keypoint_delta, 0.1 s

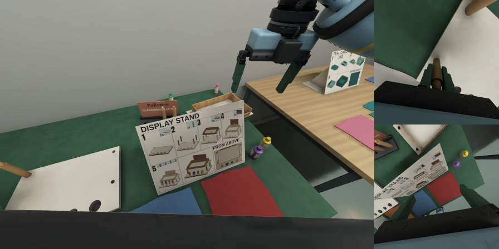R 185 176 292, 0 100 0, 100 0 -2, 110. L -629 481 57, 1 100 0, 79 0 61, 21. Base. Camera 1370, 0 74 67, 100 0 0

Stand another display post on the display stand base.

R500500500 L500505500483500489517500515 B500500500
